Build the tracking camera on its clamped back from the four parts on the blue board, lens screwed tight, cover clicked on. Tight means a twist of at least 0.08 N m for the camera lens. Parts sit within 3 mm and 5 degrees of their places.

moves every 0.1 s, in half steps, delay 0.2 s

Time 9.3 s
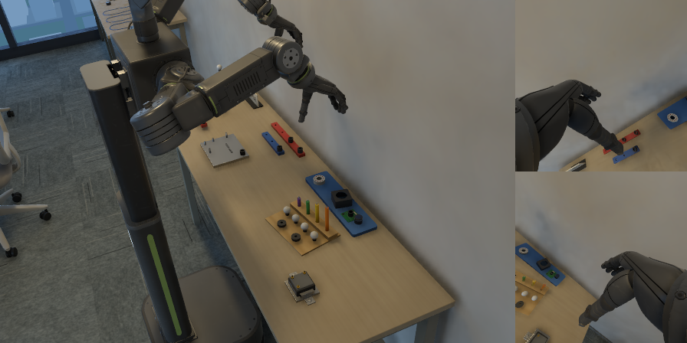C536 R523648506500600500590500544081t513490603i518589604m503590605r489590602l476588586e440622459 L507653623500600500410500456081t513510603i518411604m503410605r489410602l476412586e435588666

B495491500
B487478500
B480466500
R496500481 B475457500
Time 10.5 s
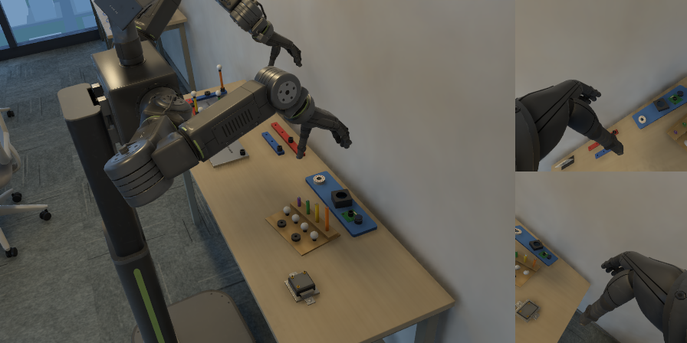C536 R520647468500600500590500544081t513490603i518589604m503590605r489590602l476588586e438622423 L504652585500600501410500456081t513510603i518411604m503410605r489410602l476412586e432588631

hold
hold
hold
hold
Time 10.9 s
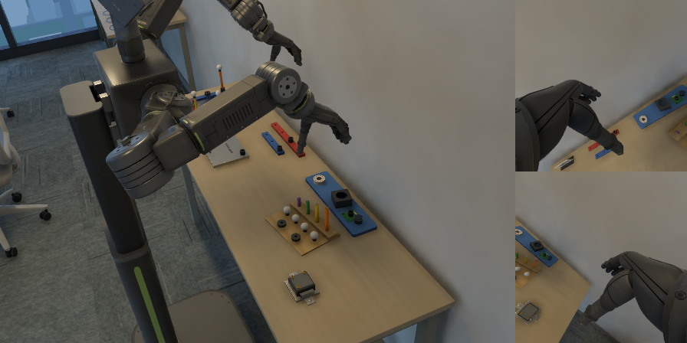C536 R521647471500600500590500544081t513490603i518589604m503590605r489590602l476588586e437622423 L504653588500600500410500456081t513510603i518411604m503410605r489410602l476412586e432588630

hold
hold
hold
hold
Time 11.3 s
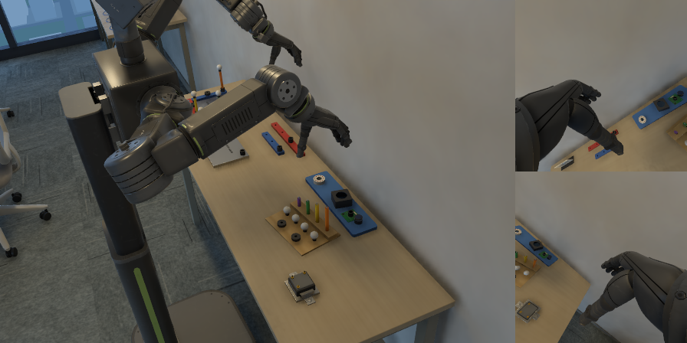C536 R521647469500600500590500544081t513490603i518589604m503590605r489590602l476588586e437622423 L504653586500600500410500456081t513510603i518411604m503410605r489410602l476412586e432588630

hold
hold
Rr500498500
Ri501500500m501500500r500479500l501492504
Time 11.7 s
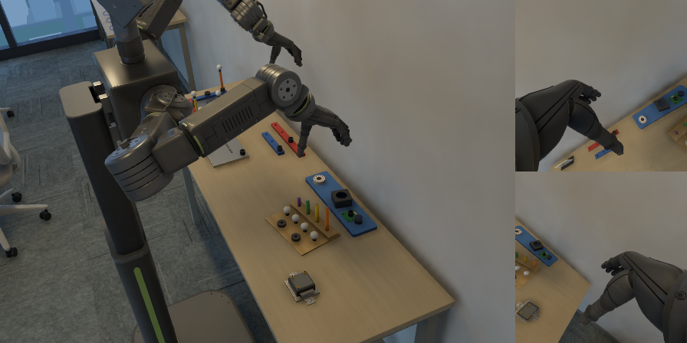C536 R521647469500600500590500544081t513490603i518589604m503590605r489590602l476588586e437622423 L504653586500600500410500456081t513510603i518411604m503410605r489410602l476412586e432588630

Ri502500500r501453487l503466504
Rm502500500r502449465l506447487
Rr502465454l505455465
Rr501489467l503477462
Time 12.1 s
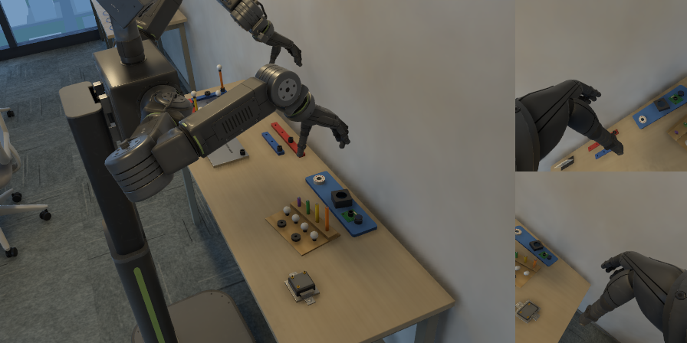C536 R521647470500600500590500544081t513490603i519589604m504590605r490568602l477578590e437622423 L504653587500600500410500456081t513510603i518411604m503410605r489410602l476412586e432588630

Rr501499485l500496475
Rr500500496l500500493
R497498503l501500498
R500500508504500501500l501500498
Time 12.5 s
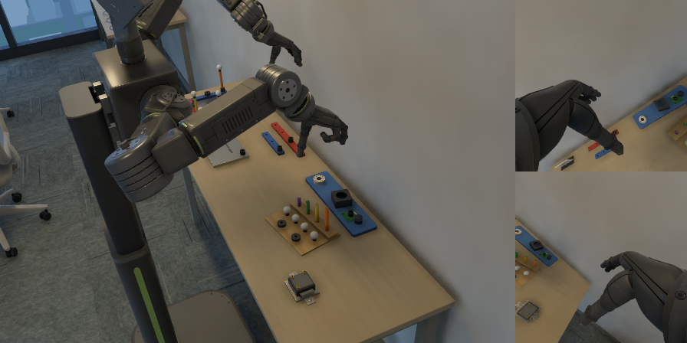C536 R521647469500600500590500544081t513489603i520589604m505590605r491534558l482532554e437622423 L504653586500600500410500456081t513510603i518411604m503410605r489410602l476412586e432588630

R508504518512502501500r500500499
R518512537524504504500
R530518558539508507500
R541524579555512513500
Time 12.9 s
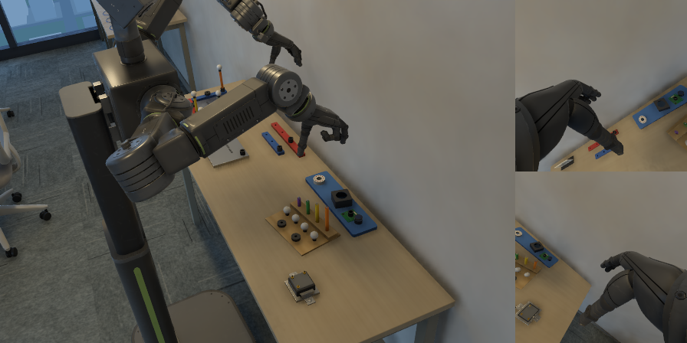C536 R521648471499600502590500544081t513489603i520589604m505590605r492534556l482532551e438623423 L504653587500600500410500456081t513510603i518411604m503410605r489410602l476412586e432588630

R553528599568518518500
R561530617582524525500
R566530632594532538500
R566526641605540553500
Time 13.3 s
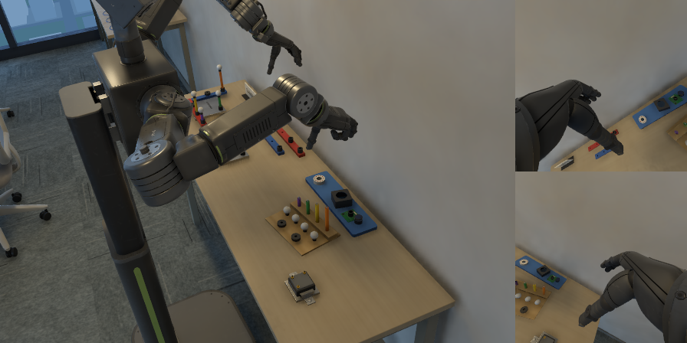C536 R528651483494595530593494537081t513489603i520589604m505590605r492534556l482532550e446626423 L504653586500600500410500456081t513510603i518411604m503410605r489410602l476412586e432588630

R556518640609546569500
R542506629610550583500
R529496615607550595500
R521490603605548607500
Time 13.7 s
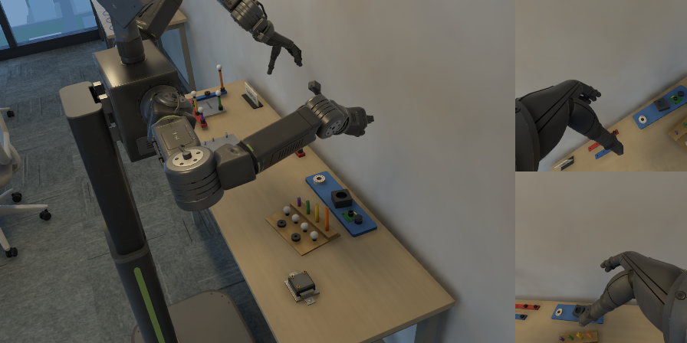C536 R539655508483559579598506516081t513489603i520589604m505590605r492534556l482532550e461632426 L504653586500600500410500456081t513510603i518411604m503410605r489410602l476412586e432588630

R517494592604546617500
R517502584606544627500
R521516577606542638500
R523530569604542643500
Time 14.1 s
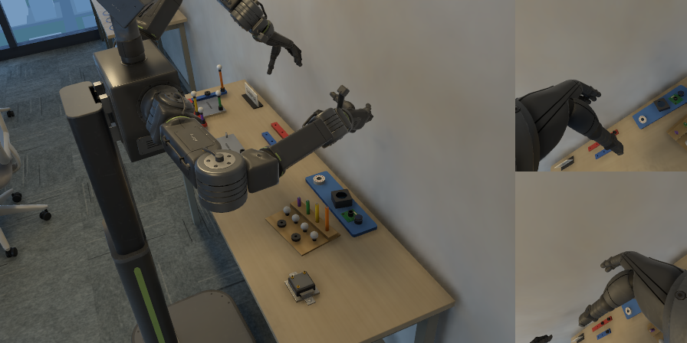C536 R545652529499484599577563511081t513489603i520589604m505590605r492534556l482532550e474639432 L504653587500600500410500456081t513510603i518411604m503410605r489410602l476412586e432588630

R523542559603542647500e556526542
R526550549603546647500e555520546
R525556541604550645500e553514545
R525562533604554643500e554510552
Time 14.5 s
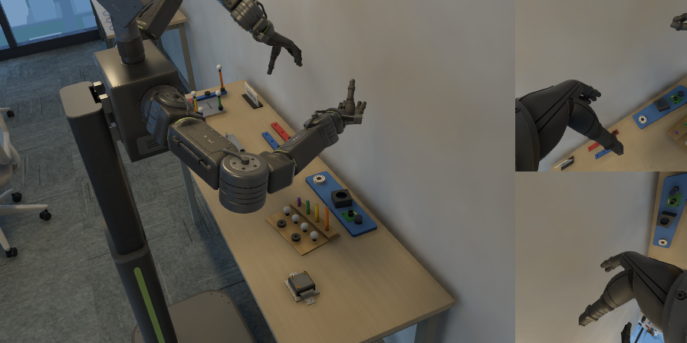C536 R552656539553450569516585549081t513489603i520589604m505590605r492534556l482532550e483645439 L504653587500600500410500456081t513510603i518411604m503410605r489410602l476412586e432588630

R518568529604556637500e551508553
R508574527601560630500e549506555
R496576526597564623500e546506556
R484576525591566614500e543506555
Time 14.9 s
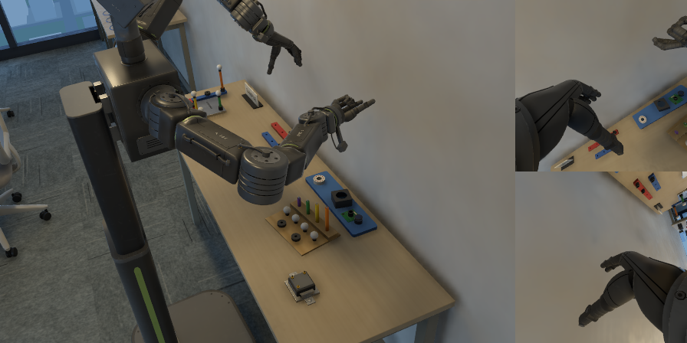C536 R558668544597488522484537592081t513489603i520589604m505590605r492534556l482532550e492646447 L504653587500600500410500456081t513510603i518411604m503410605r489410602l476412586e432588630

R474574523585568604500e539500552
R470570516579570594500e535494551
R466570504570574586500e529490542
R468568486563576580500e521484532
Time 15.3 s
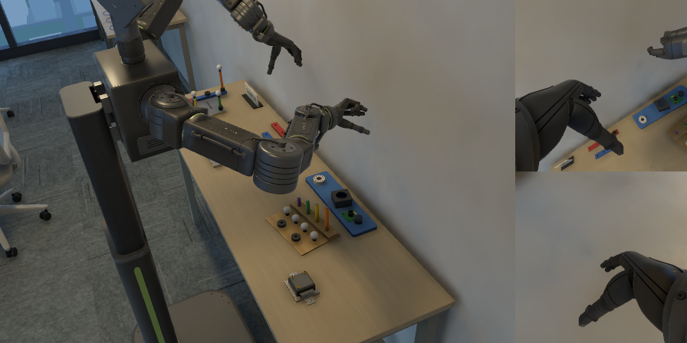C536 R556681546590543496510486599081t513489603i520589604m505590605r492534556l482532550e497647454 L504653587500600500410500456081t513510603i518411604m503410605r489410602l476412586e432588630

R469568466555578574500e513484522
R473566447547580571500e505480505
R475562432540580565500e499478496
R476554427534576557500e494476488
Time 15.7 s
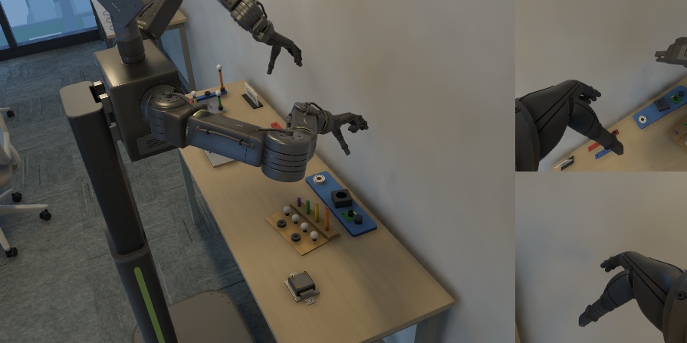C536 R550695545554583489562469573081t513489603i520589604m505590605r492534556l482532550e501645460 L504653587500600500410500456081t513510603i518411604m503410605r489410602l476412586e432588630

R475546431527570550500e493478486
R477536441521562540500e494482488
R480526454517550531500e496486491
R485516468511536521500
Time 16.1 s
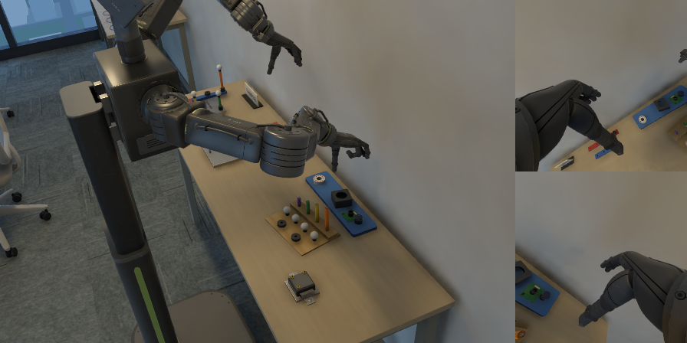C536 R545706533517598493594486531081t513489603i520589604m505590605r492534556l482532550e500641458 L504653586500600500410500456081t513510603i518411604m503410605r489410602l476412586e432588630

R490508481507522514500
R494502490
hold
hold
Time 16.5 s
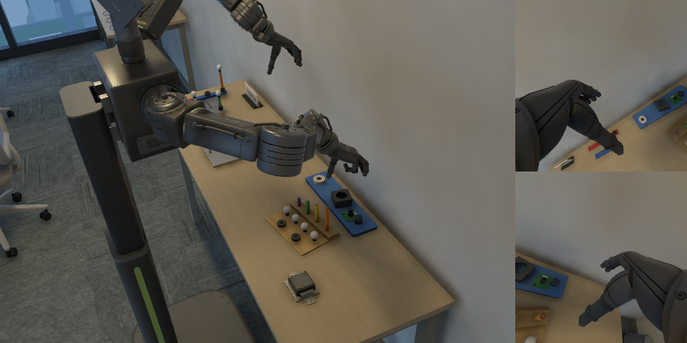C536 R542710526501600500600499506081t513489603i520589604m505590605r492534556l482532550e499639456 L504653587500600500410500456081t513510603i518411604m503410605r489410602l476412586e432588630

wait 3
R495498503
hold
R495496503
hold
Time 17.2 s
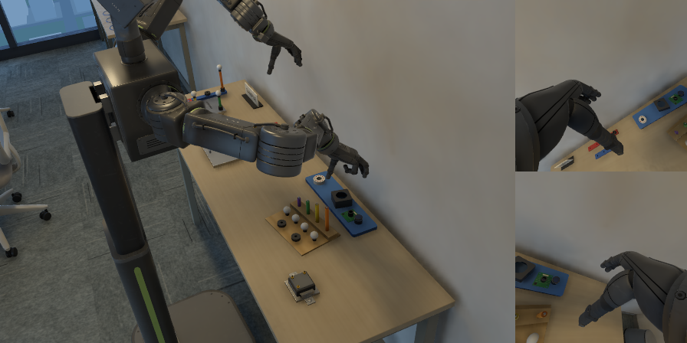C536 R542710526499600500600501505081t513489603i520589604m505590605r492534556l482532550e499639456 L504653587500600500410500456081t513510603i518411604m503410605r489410602l476412586e432588630

hold
R496498501
hold
R497504505t500504501i500493501m500496500
R502520519t500509501i500488501m500491500
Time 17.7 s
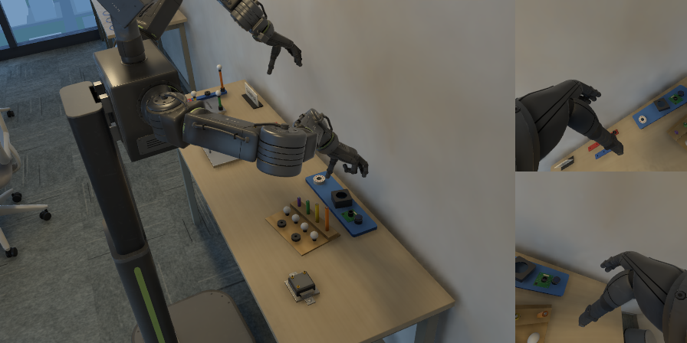C536 R542710526500600500600500505081t513489603i520589604m505590605r492534556l482532550e499639456 L504653587500600500410500456081t513510603i518411604m503410605r489410602l476412586e432588630

R508540535t500511501i500486501m500488500
R515562551t500513500i500488500m500488500
R520576564t500512500i500489500m500488500e540530583
R522590575t500512500i500489500m500488500
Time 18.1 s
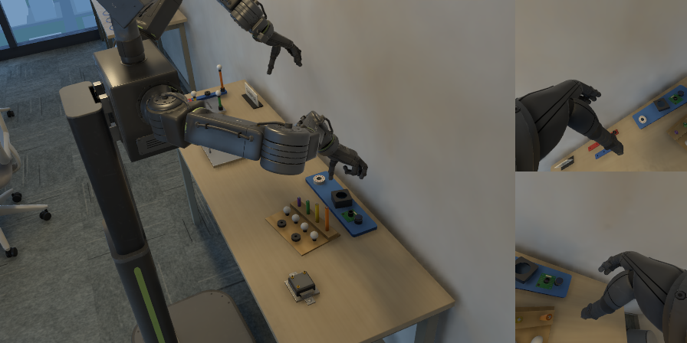C536 R543716531499600500600501505063t513501605i520574606m505578605r492534556l482532550e502642462 L504653586500600500410500456081t513510603i518411604m503410605r489410602l476412586e432588630

R521600579t500513500i500490500m500488500
R519608576t500505500i500495500m500495500
R516610565500500498500t500504500i500497500m500495500e514568600
R509606547t500503500m500496500e503566583
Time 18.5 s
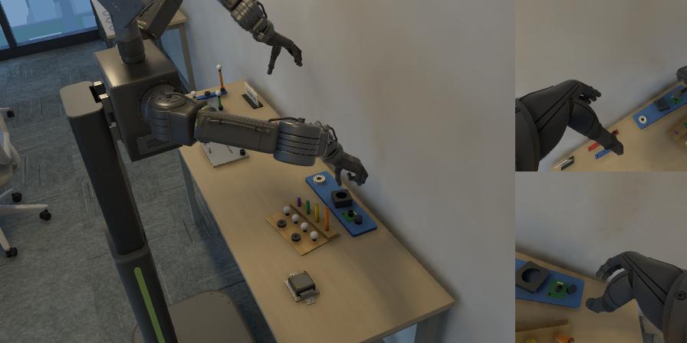C536 R547732543499600500600501505037t513514605i520563606m505565605r492534556l482532550e508650478 L504653587500600500410500456081t513510603i518411604m503410605r489410602l476412586e432588630

R506594528t500508499i500495499m500495499r500500499l500500499e497558565
R501576513t500499500i500499500m500499500r500500499
R499556504t500501500r500500501
R498532500m500501500r500500501
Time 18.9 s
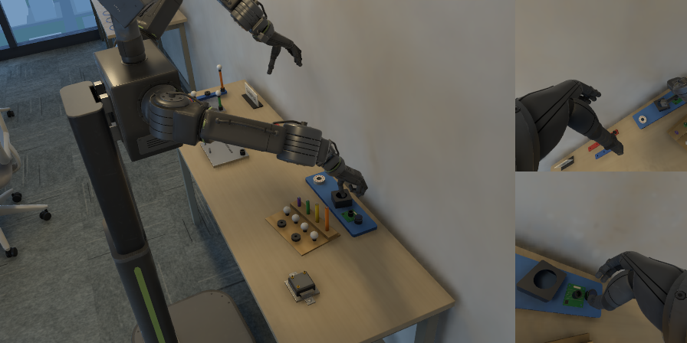C536 R549748550499600500600501505029t513519604i520560605m505561605r492534555l482532550e509658488 L504653587500600500410500456081t513510603i518411604m503410605r489410602l476412586e432588630

hold
Rl500500501
hold
hold
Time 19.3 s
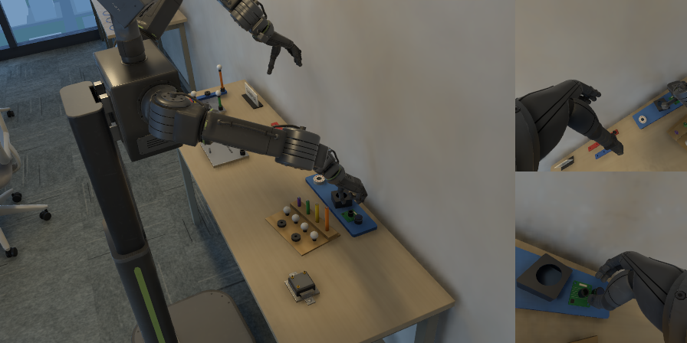C536 R549754550499600500600501505031t513518604i520561606m505562605r492534556l482532550e508663491 L504653587500600500410500456081t513510603i518411604m503410605r489410602l476412586e432588630

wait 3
R498498500
hold
hold
R498520500
R498538500
R498552500
R498552500
R498544500
